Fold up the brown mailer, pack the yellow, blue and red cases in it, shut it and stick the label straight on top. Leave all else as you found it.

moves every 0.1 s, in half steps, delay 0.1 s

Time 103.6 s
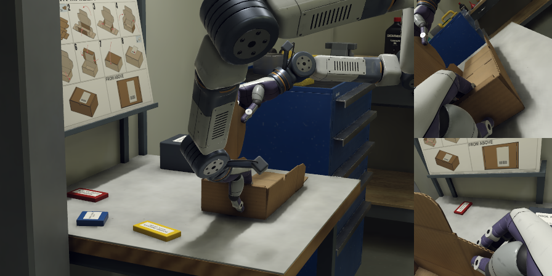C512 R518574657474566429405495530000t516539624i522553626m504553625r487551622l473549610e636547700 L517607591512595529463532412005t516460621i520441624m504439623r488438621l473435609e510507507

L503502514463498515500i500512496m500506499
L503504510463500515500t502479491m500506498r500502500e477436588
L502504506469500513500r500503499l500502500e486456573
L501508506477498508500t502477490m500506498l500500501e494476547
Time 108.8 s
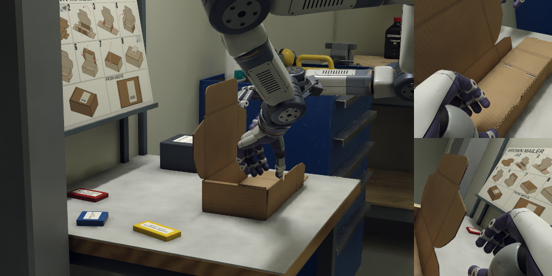C512 R524582680463577447434439457027t515526625i521568626m504567626r488568621l472570609e631553693 L534590600524593526569503427031t515476624i521431625m504430625r487429621l472428609e509501507

R501522514518478525500 L523498510501462486500e519566484
R501520512518478523500 L521500510501462488500
R501514508511486515500 L515500507499474492500
R500506504
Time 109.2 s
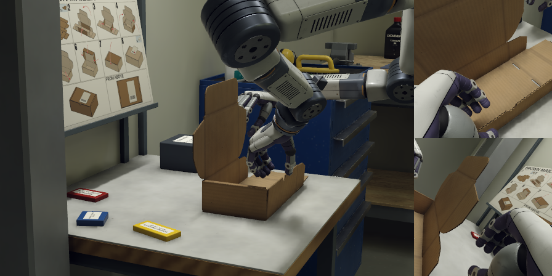C512 R524585683459576450449435443027t515526625i521568626m504567626r488568621l472570609e627554693 L537590602525591532583497444031t515476624i521431625m504430625r487429621l472428609e511510505

hold
hold
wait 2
L500522500
L498542500
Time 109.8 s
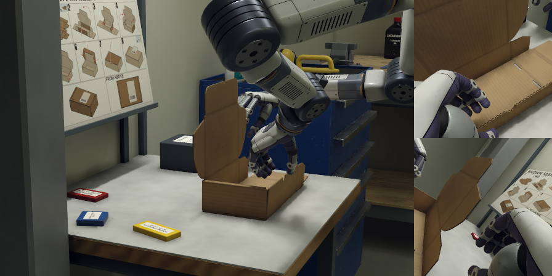C512 R524585683458576450451435442027t515526625i521568626m504567626r488568621l472570609e626554692 L537590602525591532584496446031t515476624i521431625m504430625r487429621l472428609e511512506

L500558500
L498554500e507530511
L500536500
hold
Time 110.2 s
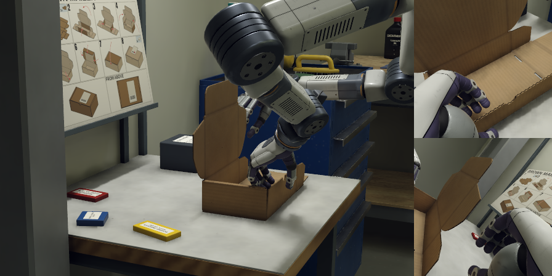C512 R524585683459576450451435442027t515526625i521568626m504567626r488568621l472570609e626554692 L537600602525591532584496446031t515476624i521431625m504430625r487429621l472428609e513518508

hold
Lt500495500i500504500m500505500r500504500l500505500
hold
Lm500505500r500504500l500505500
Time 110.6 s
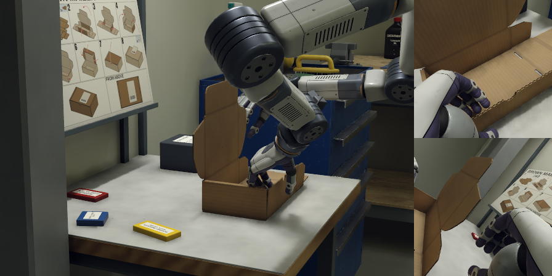C512 R524586683458576450451435442027t515526625i521568626m504567626r488568621l472570609e626554692 L537601602525591532584496446030t515475624i521431625m504431625r487430621l472429609e513518508

Lt500496500i500504500m500505500r500504500l500505500
Lt500496500m500505500r500504500l500505500
Li500504500m500505500r500504500l500505500
Lt500496500i500504500m500505500r500504500l500505500
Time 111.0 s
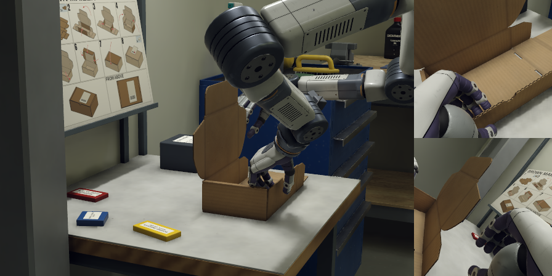C512 R524586683458576450451435442027t515526625i521568626m504567626r488568621l472570609e626554692 L537601602525591532584496446018t515469624i521436625m504438625r487436621l473435609e513518508

Lt499496500i500504500m500505500r500504500l500505500
Li500504500m500505500r500504500l500505500
Lt500496500i500504500m500505500r500504500l500505500
Lt500496500i500504500m500505500r500504500l500505500
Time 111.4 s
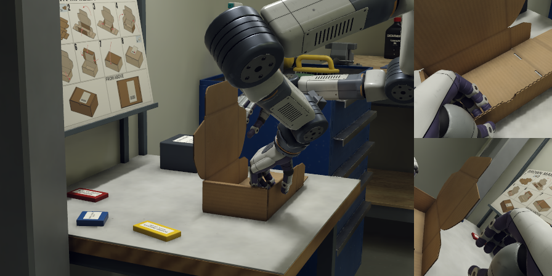C512 R524586683458576450451435442027t515526625i521568626m504567626r488568621l472570609e626554692 L537601602525591532584496446008t515465624i521441625m504444625r487440621l473441609e513518508

Lt500496500i500504500m500505500r500504500l500504500
Lt500496500i500504500r500504500
Lt500501500i500505500m500500499r500504500
Lt500494498i499502499m501503498r500507500l500504500
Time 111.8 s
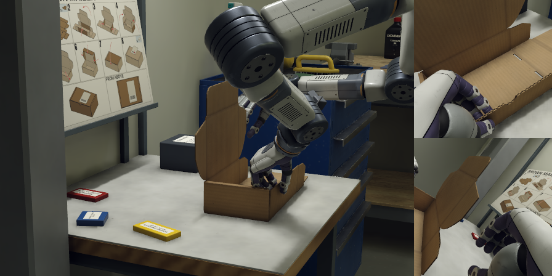C512 R524586683458576450451435442027t515526625i521568626m504567626r488568621l472570609e626554692 L537601602525591532584496446001t515462625i521445625m504448626r487445621l473446609e513518508

Lt502482493i499507496m501506497
Lt503471487i499512494m501509496
Lt504469485i499515493m500509496
Lr501504498
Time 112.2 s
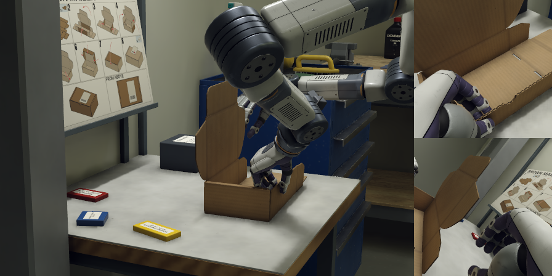C512 R524586683458576450451435442027t515526625i521568626m504567626r488568621l472570609e626554692 L537601602525591532584496446000t515460624i521446625m504449625r487451622l473450609e513518508

Lt503471486m501510495l499500500
hold
hold
hold
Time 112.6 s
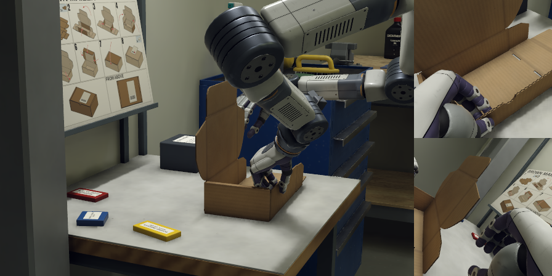C512 R524586683458576450451435442027t515526625i521568626m504567626r488568621l472570609e626554692 L537601602525591532584497446000t516460624i522446625m505449625r487452621l473450609e513518508

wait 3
L500506500
L500510500
L500510498
L500510498
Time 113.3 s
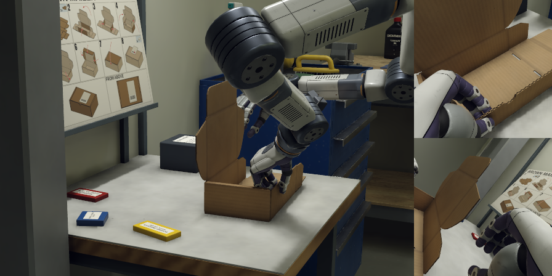C512 R524585683458576450451435442027t515526625i521568626m504567626r488568621l472570609e626554692 L537601602524591532584497446000t516460624i522447625m505449625r487452621l473450609e513518508

L500510498500500498500
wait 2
Rt505502500i501504500m500502500
Rt528514497i501518501m500512503r499505501l500501500
Rt547534485i503547493m500545502r498527502l497510500
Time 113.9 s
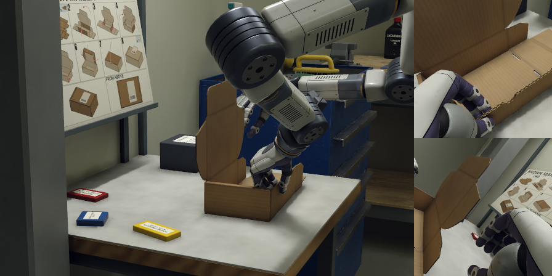C512 R524585683458576450451435442028t523528625i521573626m504570626r488569622l472570609e626554692 L537601602524591532584497445000t516460624i522447625m505449625r487452621l474450609e513518508

Rt547551469i505566475m500563493r496555493l493526495
Rt522559457i504553473m501569475r496566478l490540486
Rt497549461i503527481m501544475r497546478l491540479
Rt491528477i501509491l495528481
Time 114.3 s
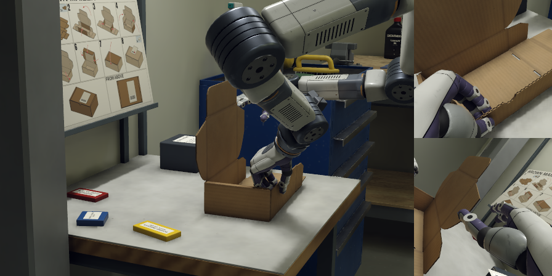C512 R524585683458576450451435442036t568591583i526638602m504646610r483636606l462609597e626554692 L537601602524591532584497445000t516460624i522447625m505449625r487452621l474450609e513518508

Rt494509493i499499501m500505495l498513489
Rt499493506i494480516m499479514r500492506l500503498
Rt493479513i490447528m499432519r502455519l501483512
Rt481466512i492419521m501401489r505413500l510439514
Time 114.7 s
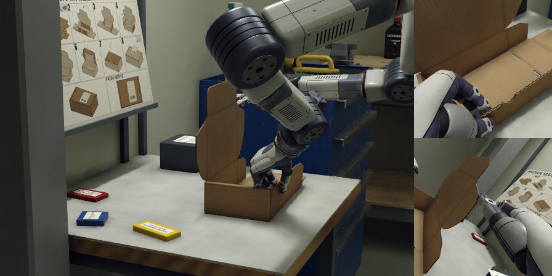C512 R524585683458576450451435442022t561597580i523629610m504639614r483635606l460621587e626554692 L537601602524591532584497445000t516460624i522447625m505449625r487452621l474450609e513518508

Rt468457502i497432509m503418459r507413463l516420485
Rt470464494i500460499m502459456r505446447l514439462
Rt479475494i501484497r503484461l510475462
Rt489489496m500498493l504497480
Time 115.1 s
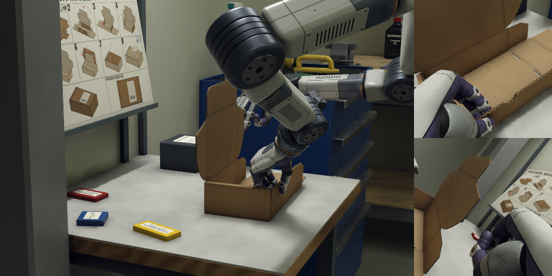C512 R524585683458576450451435442000t529552585i517554626m506544582r490541574l476539572e626554692 L537601602524591532584497445000t516460624i522447625m505449625r487452621l474450609e513518508

Rt497497498i501494498m500499494l501500493
Rt498499499i500497499r500500499e501492508
R498502500502500500500t499499498e504482520
Re504474530 Lt502472486i498514494
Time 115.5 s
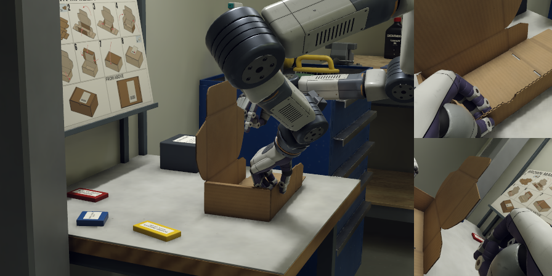C512 R524586683458576451451435442000t522545581i517548625m506543574r490540566l478539560e627552694 L537601602524591532584497445000t516460624i522447625m505449625r487452621l474450609e513518508

Rt499499499e505472532
R498504500e502474528
R495528490496502500500e494496504
R490560477494504502500e486520479
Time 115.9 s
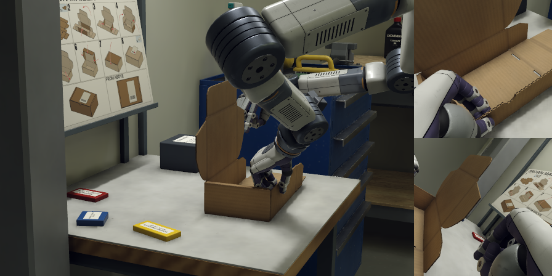C512 R523587683458576451451435442000t521545580i517548625m506543574r490540566l478539560e627548698 L537601602524591532584497445000t516460624i521446625m505449625r487452621l473450609e513518508

R487582465490504505500
R485584465492506505500 Lm500511494
R480570454494504502500
R477554440
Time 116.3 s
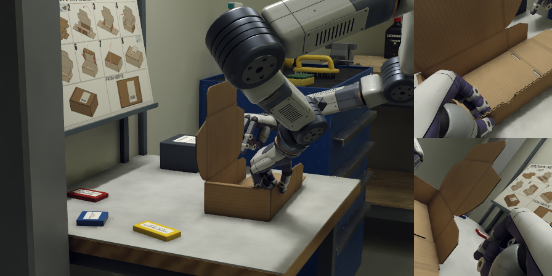C512 R521602675455572448451431447000t521544580i517548625m506543574r490540566l478539560e622555690 L537601602524591532584497445000t516460624i521447625m507449625r488452621l474451609e513518508

R501528440500504500500
R534510449502508498500e566512494 Lt501472486i499513494m497513493l497500500
R556500455506520496500
R554496453507530493500i500499500
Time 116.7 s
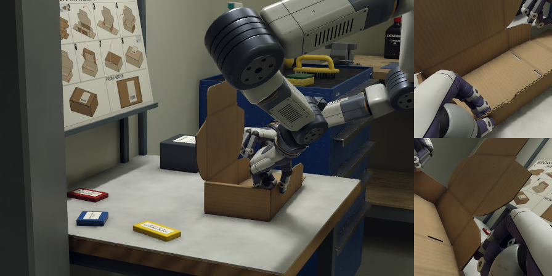C512 R525606665453574452447433449000t521544580i517548625m506543574r490540566l478539560e631558687 L537601602524592532584497445000t516460624i520447624m508449625r488453621l474451609e513518508

R542498446507536491500
R529498441505538494500
R515498439505540494500
R503498442505540494500
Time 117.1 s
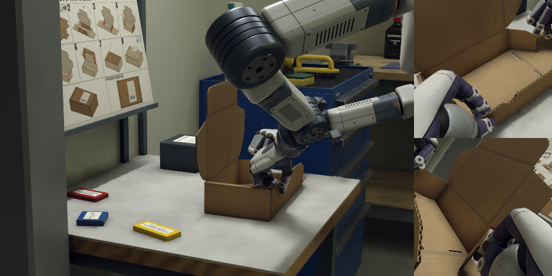C512 R531605656447578466434437459000t521544580i517547624m506543574r490540566l478539560e646559685 L537601602524592532584497445000t516461624i520447624m508449625r488453621l474451609e513518508

R492496447505540494500i500501500
R484496453504536496500e459460562
R479496464502538498500e439464557
R475502470502540496500e440488523 Li500512495m498513492l496499501
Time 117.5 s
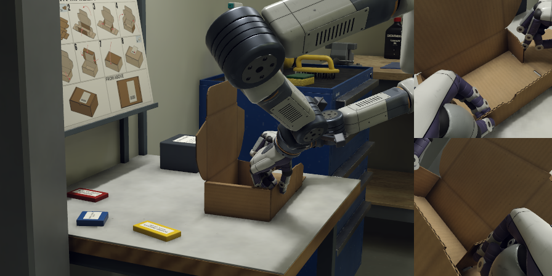C512 R529604646444581482423441476000t521544580i518545624m506543574r490540566l478539560e647554691 L537601602524592532584497445000t516461624i520447624m508449625r488453621l474451609e513518508

R472504472502540496500e447512492
R466504475502540496500
R460502479502540496500i499503501 Li499512495m502507497l498501499
R457502486500542496500i499504501 Lm503505498l499501499
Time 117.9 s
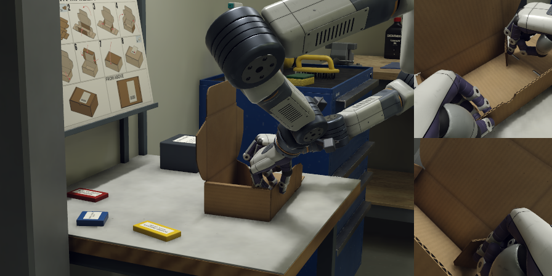C512 R524605642443582498418443497000t521544580i518545623m506543574r490540566l478539560e636555692 L537601603524591532584497445000t516460624i522447625m502450624r488453621l473450610e513518508

R475500494500524498500
R504498504500498500500i499504501 Lt500472487m501509495l496499501
R531496513502474502500i499505502 Lm500511494l495499501
R540496517500466502500
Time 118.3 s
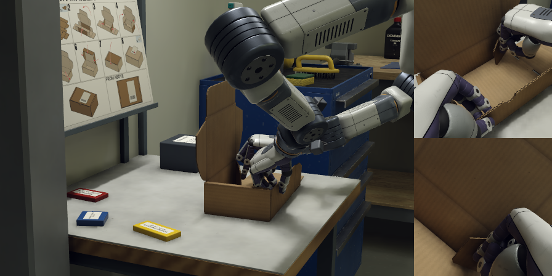C512 R522605641444583502417444503000t521544580i518546624m506543574r490540566l478539560e634557688 L537601602524592532584497445000t516460624i522446625m504450625r488453621l474450609e513518508

R542494517500466502500i499505502e531452556 Lm501509496
R542488519498466502500i499504501 L502510498m503506497
R542482525500466500500i500501500
R545476530500466500500i500499500 Lm502508496
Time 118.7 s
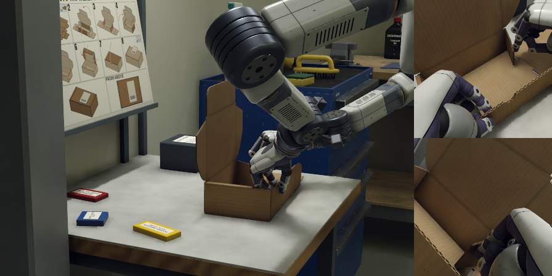C512 R529603644443582491419443487000t521544580i517550625m506543574r490540566l478539560e638550696 L537601602524591532584497445000t516460624i522446625m503450625r488453621l473450609e513518508

R534478525500474500500i500498499 Lm501509495
R519490514i500497499
Ri500499500
R498500500i500498500
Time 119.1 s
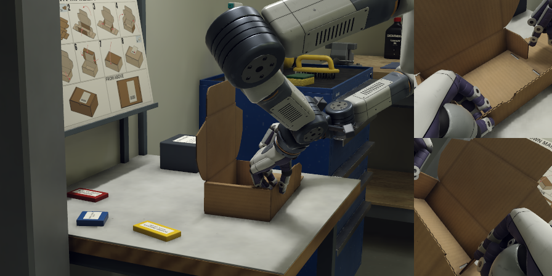C512 R535600648445582483422443475000t521544580i517548624m506543574r490540566l478539560e645543702 L537601602524592532584497445000t516460624i522446625m504450625r488453621l474450609e513518508

Ri500499500
Ri500499500
Ri500501500
R504498504500498500500
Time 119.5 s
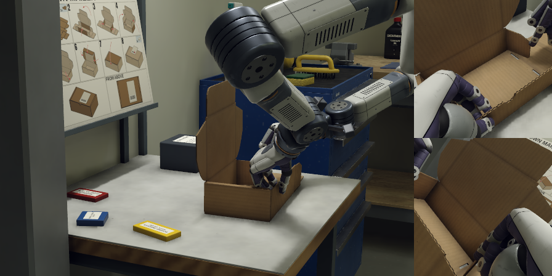C512 R535600648445582483422443475000t521544580i517547624m506543574r490540566l478539560e645543702 L537601602524592532584497445000t516460624i522446625m504450625r488453621l474450609e513518508

R521490514500492500500
R540482527500486498500
R551478532500484498500i500502501
R559476535500484498500e597510458
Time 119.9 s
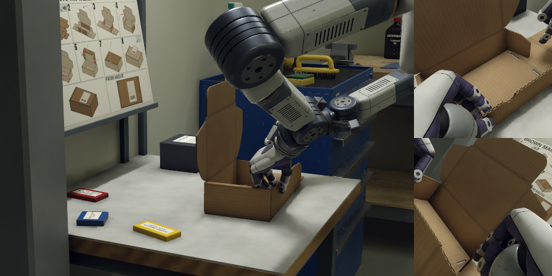C512 R540597651447582480423443471000t521544580i518546624m506543574r490540566l478539560e650542702 L537601602524592532584497445000t516460624i522446625m504450625r488453621l474450609e513518508

R567480539502484498500e600510447
R573492534502486502500e591508442
R576524520501494506500
R572554498501502510500 Lt499473487l496500500
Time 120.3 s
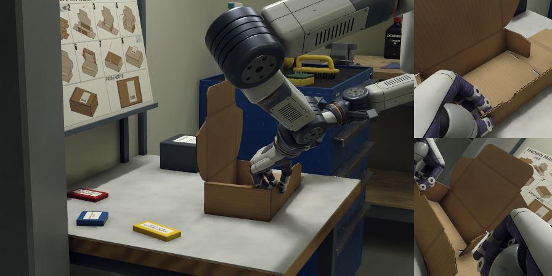C512 R553594657449583475427444462000t521544580i518548625m506543574r490540566l478539560e668542694 L537601603524592532584497445000t516460624i522446625m504450625r488453621l474450609e513518508

R545564468
R506552457500500504500
R464530473500490502500
R438510497500480500500e429520540
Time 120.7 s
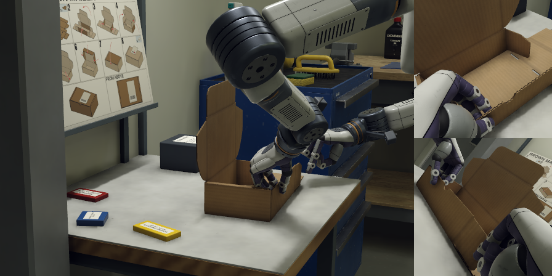C512 R559605651445580475430440462000t521544580i518548625m506543574r490540566l478539560e676553675 L537601602524592532584497445000t516460624i522446625m504450625r488453621l474450609e513518508

R432500508502470500500
R438496507502464498500
R446498499502462498500i499501500
R451498490502462498500
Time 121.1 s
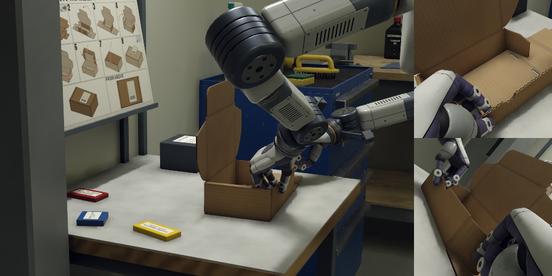C512 R547605652453581464440441447000t521544580i518546624m506543574r490540566l478539560e659555685 L537601603524592532584497446000t516460624i522446625m504450625r488453621l474451609e513518508

R458498481502462500500i499502501
R464498477502460500500
R470498474502460498500
R473500470504462498500i499504501
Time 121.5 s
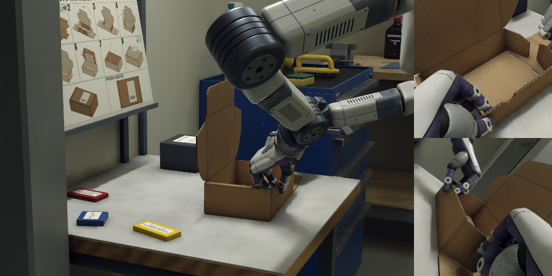C512 R541605648462581455453442434000t521544580i518546624m506543574r490540566l478539560e647557687 L537601603524592532584497446000t516460624i522446625m504450625r488453621l474451609e513518508

R477500466506464496500i499503501
R483500459510464495500i499502501
R488498457510462495500
R496498454512462497500i499502501
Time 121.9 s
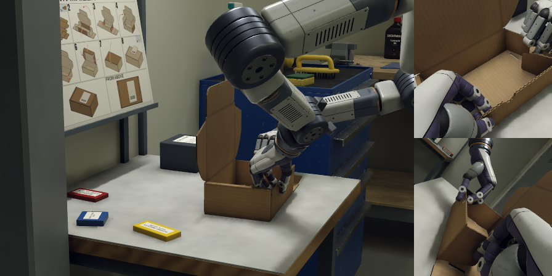C512 R538605640478584451473447420000t521544580i517547624m506543574r490540566l478539560e629557688 L537601603524592532584497446000t516460624i522446625m504450625r488453621l474451609e513518508

R504500455512464497500i499503501e444492503
R512500455512464497500 Lt498473487l495500500
R517500458514464497500
R512498475512476497500
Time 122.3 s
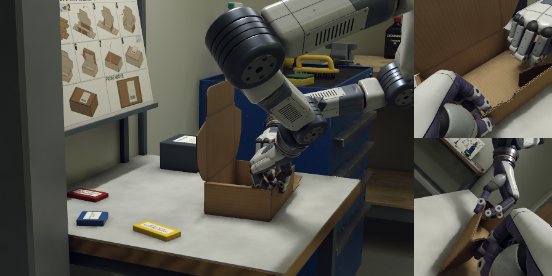C512 R540605632489588454490453412000t521544580i517549625m506543574r490540566l478539560e622556688 L537601603524592532584497446000t516460624i522446625m504450625r488453621l474451609e513518508

R495494508502500500500
R477490542490524501500
R473482564484536501500i500499500
R478472574482534503500
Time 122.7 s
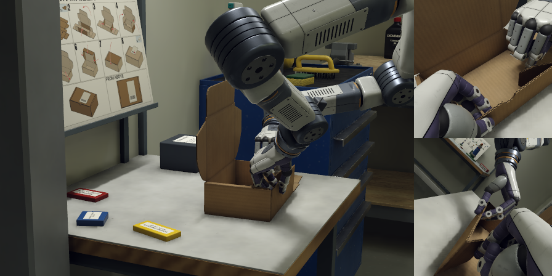C512 R537603636487587453485451414000t521544580i517550625m506543574r490540566l478539560e622556689 L537601603524592532584497446000t516460624i522446625m504450625r488453621l474451609e513518508

R485458588480528506500i500498500
R493456581480518506500
R496470552
Lt498474488i498513494m501510495r501502500l494500500
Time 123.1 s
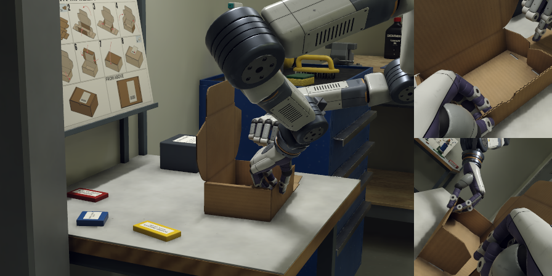C512 R535595650478581446476441423000t521544580i517547624m506543574r490540566l478539560e627554692 L537601603524592532584497446000t516460624i522446625m504450625r488453621l474451609e513518508

hold
hold
hold
hold
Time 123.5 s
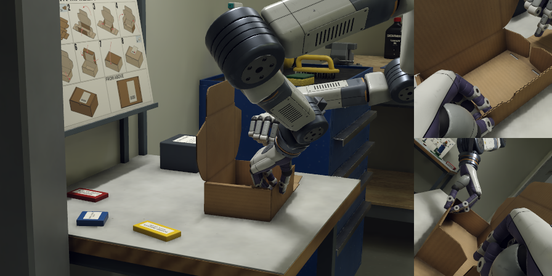C512 R535595651478581446476441423000t521544580i517547624m506543574r490540566l478539560e627554692 L537601603524592532584497446000t516460624i522446625m503450625r488453622l474451609e513518508

hold
R498500500
hold
Ll493500500
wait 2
Re501492510
Re498482520
Re497472530
Re495470531 Ll492500500
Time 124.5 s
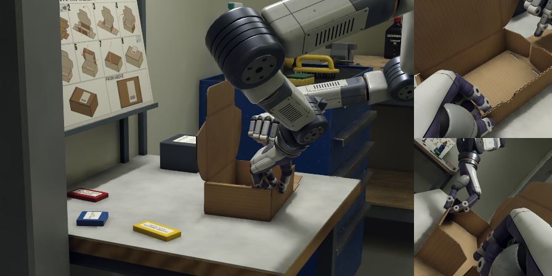C512 R535595651478581446476441423000t521544580i517547624m506543574r490540566l478539560e626552694 L537601603524592532584497446000t516460624i522446625m503450625r488453622l474450609e513518508

Re492468529
R494502502498510500500
R485506509496522500500
R479508512492532501500
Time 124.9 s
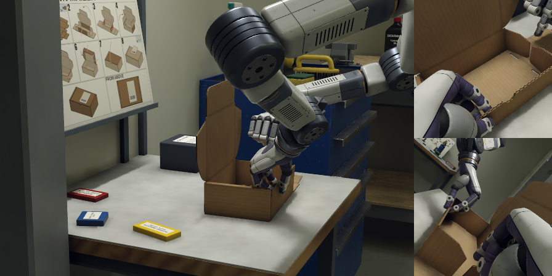C512 R534595651476581446473441424000t521544580i517547624m506543574r490540566l478539560e627548699 L537601603524592532584497446000t516460624i522446625m503450625r488453622l474450609e513518508

R477508514492534501500
R477508514492536501500
R475508512492536501500
R482518505494536501500 Lr500503498l491500500
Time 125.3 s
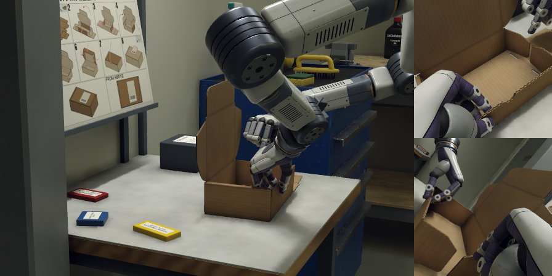C512 R530596654463578449457437435000t521544580i517547624m506543574r490540566l478539560e632551696 L537601603524592532584497446000t516460624i522446625m503450625r488453622l474450609e513518508

R490534497496536500500
R498536478502536498500
R498524458505536494500e536506493
R494504448509536489500e518482519
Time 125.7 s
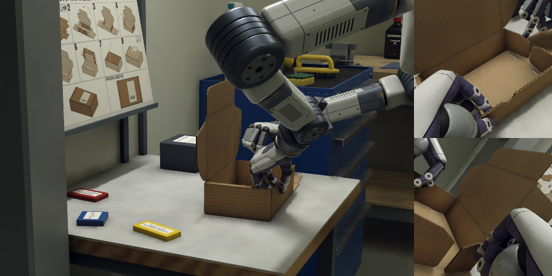C512 R527601653454577456444436447000t521544580i517547624m506543574r490540566l478539560e637554692 L537601603524592532584497446000t516460624i522446625m503450625r488453621l473449609e513518508

R490498453509536487500e486458545
R485494461507538489500e455440562
R486498473505540490500e431432564
R486498481503540492500i500502501e426442546
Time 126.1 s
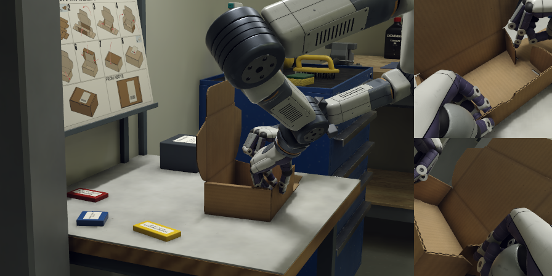C512 R526602645451583472428444459000t521544580i517547624m506543574r490540566l478539560e636548699 L537601603524592532584497446000t516460624i522446625m503450625r488453621l473449609e513518508

R489502487503540492500e438466521
R487504485503540494500i500503501e455498496
R485504483502538498500
R478502482500538504500
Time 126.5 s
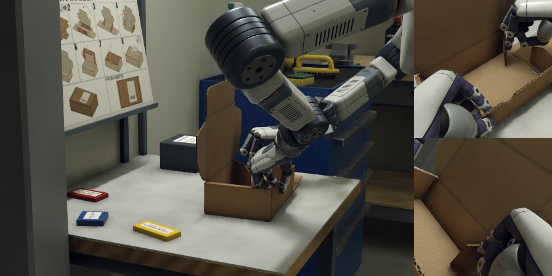C512 R523602642450586489416449482000t521544580i518548625m506543574r490540566l478539560e623542703 L537601603524592532584497446000t516460624i522446625m503450625r488453621l473449609e513518508

R475504484501540508500i499501500e492558449
R469504487501540510500e489560441 Lt498474488m502511494l490501500
R465504489501540508500i499500500e483556437
R471502492501530506500i499503501
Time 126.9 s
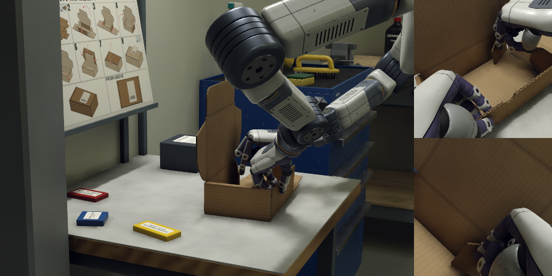C512 R518602639444583502417444504000t521544580i517548624m506543574r490540566l478539560e620552693 L537601603524592532584497446000t516460624i522446625m504450625r488453621l473449609e513518508

R484500497
R504500504502496498500i499501500 Lt497475488m500510494
R523498508499476494500m501501501
R533498513499464492500
